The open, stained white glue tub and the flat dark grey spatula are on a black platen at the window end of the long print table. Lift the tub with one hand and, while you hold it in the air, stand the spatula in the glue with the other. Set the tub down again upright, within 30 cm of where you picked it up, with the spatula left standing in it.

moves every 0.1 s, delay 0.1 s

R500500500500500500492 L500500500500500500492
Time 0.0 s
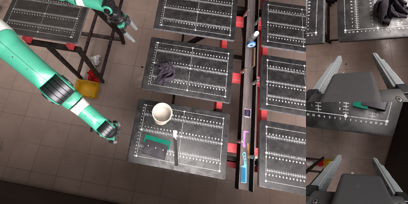C575 R455750269500600500484500401080e423645298 L477749424547588492484500401080e391675438

R500503497500501497500 L502500499501500498500
R500507494501503493485 L504499499503499495486
R499511489501506489500e477521502 L507498497505499490500
R499512486500508486500e469529506 L510496495505500487500
R499512484499509484492e470525504 L513493493505501485491
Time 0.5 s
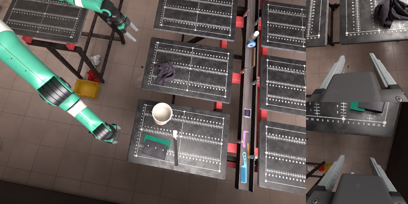C575 R455752267509600501480502402065e419648298 L478748424554584496485505401063e390675438

R499511479497510479500 L517488487504503481500
R499509474495512475493 L520482479502505477492
R496504470492514472500 L519478469498509475500
R495498467489516472500 L516476460495512476500
R492491465486518474500 L511478449491517480500
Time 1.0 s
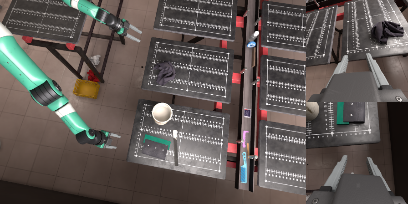C575 R454756256541591490465506407050e405659300 L486742415577564494481513403046e388675440

R489486465484519476500 L505482441489521484500
R483481464483520478500 L504481438487523487500
R477478464482522481500 L505477438486523488500
R468479464483525486500 L511468441485522487500
R461482466485528490500 L515461445485520486500
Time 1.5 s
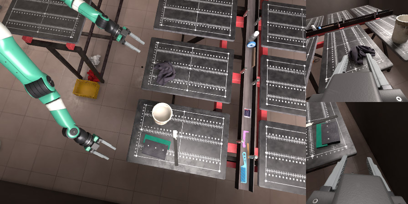C575 R447749241560566455440500420050e391668310 L489732390582541459454504411046e391675439

R453487468488531494500 L517457449486520487500
R448490469491533497500 L516458449488521490500
R447488468492534498500 L511464451491523494500
R449482466491533498500 L505471452494524498500
R452474462490533498500 L500477455497525502500
